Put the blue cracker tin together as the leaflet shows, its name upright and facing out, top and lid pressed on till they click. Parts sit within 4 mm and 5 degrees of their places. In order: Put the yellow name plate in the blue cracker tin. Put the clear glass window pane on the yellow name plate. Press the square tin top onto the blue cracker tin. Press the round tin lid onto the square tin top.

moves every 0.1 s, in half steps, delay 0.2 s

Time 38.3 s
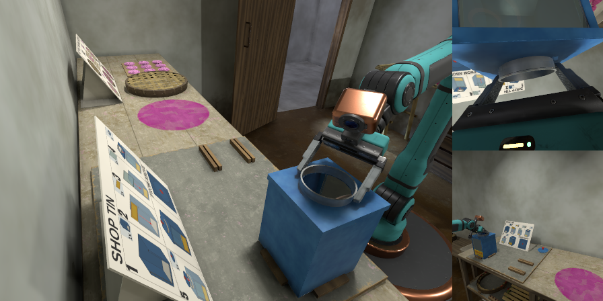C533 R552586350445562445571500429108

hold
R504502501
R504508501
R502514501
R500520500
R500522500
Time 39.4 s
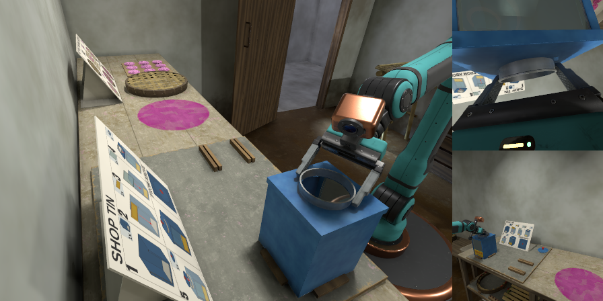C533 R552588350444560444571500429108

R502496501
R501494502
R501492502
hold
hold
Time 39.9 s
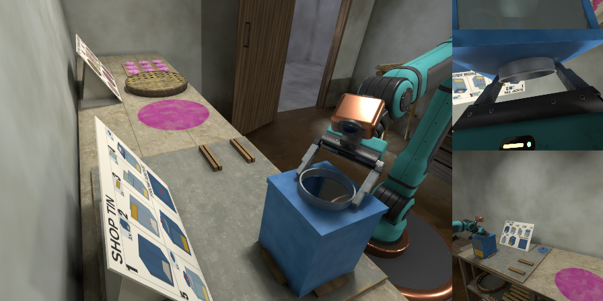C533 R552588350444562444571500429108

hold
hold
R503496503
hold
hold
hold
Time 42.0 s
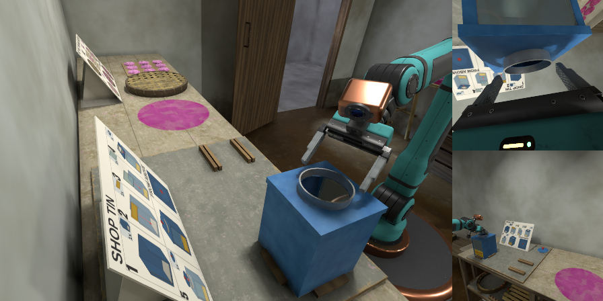C533 R555581355445562444571500429110

R425480604500508500460
R405498601500510500468
R392512596500510500500
R385524586502510501500
R380532580502510501500
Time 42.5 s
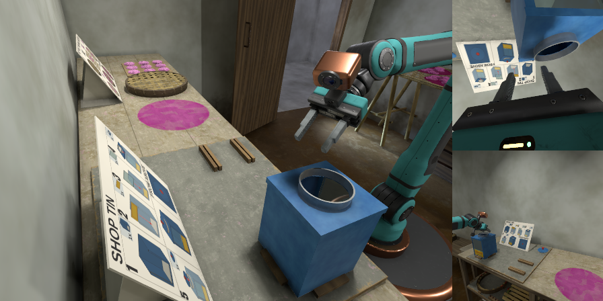C533 R546575373443562446568500427051

R377538573501510502500
R377542569499510502500
R375544567499508502500
R376546565500508500500
R376546563500510500500
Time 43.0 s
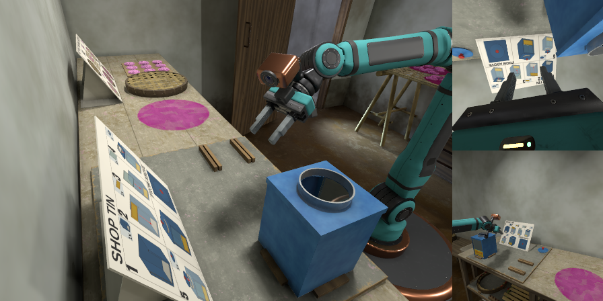C533 R522582389440562450563500423050

R376546563499510502500
R376546563499510502500
R376546563499510502500
R376546565502510501500
R376546563501510502500
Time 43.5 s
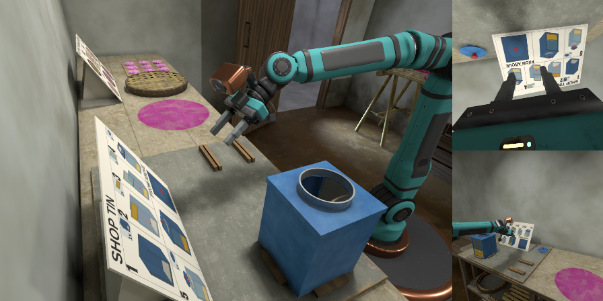C533 R497591400437562453559499419050

R376546565499510502500
R376546563499508502500
R376546565499508502500
R376546563500508500500
R378550563500510500500
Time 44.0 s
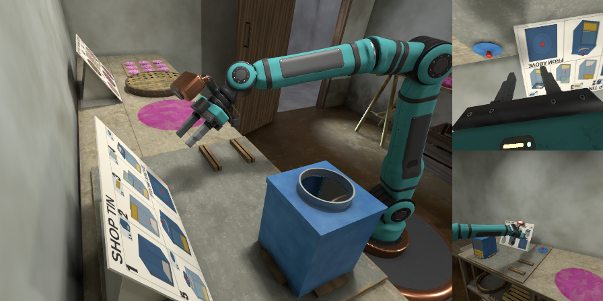C533 R472601412434562457554500416050

R379552561500510500500
R381556558499510502500
R385558553499508502500
R398560542501506502500
R411560531
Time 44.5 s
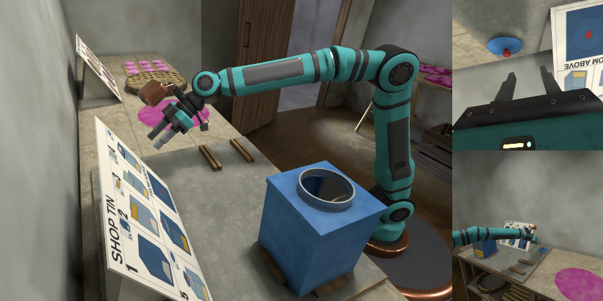C533 R447611424432562461549499413050

R434554516
R453546504499502502500
R473530499
hold
hold
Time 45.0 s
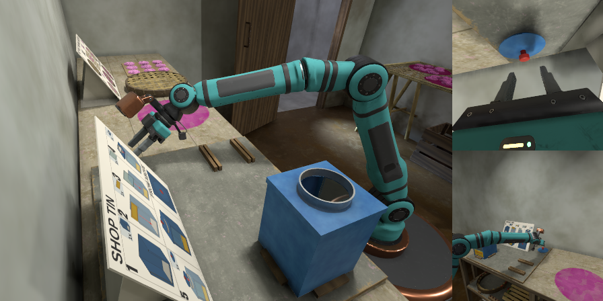C533 R430623429431562463547500412050

hold
R502498501
hold
R499504498
R493516496
R486530492
R480540489
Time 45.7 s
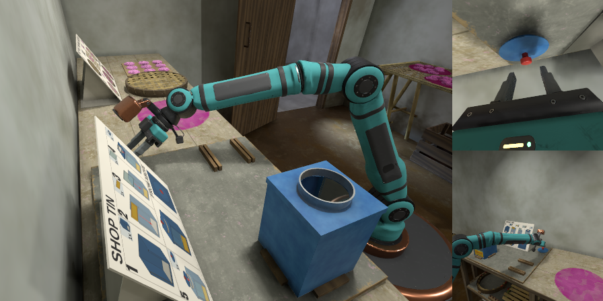C533 R428625429430561463546500411050

R478540488
R482534489
R485526494
hold
hold
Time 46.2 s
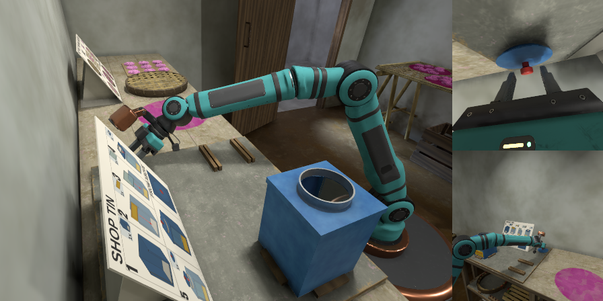C533 R425632427430561463546500411050

hold
R502496501500500500460
R502498501500500500460
R502498501500500500460
R502498501500500500475
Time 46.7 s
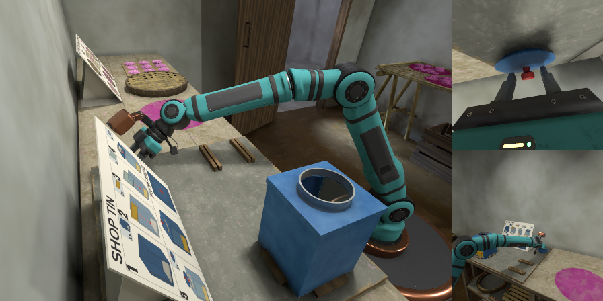C533 R423634426430561464546500411045

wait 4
R506472500
R512446501
R535414501
R558396499
R584394495
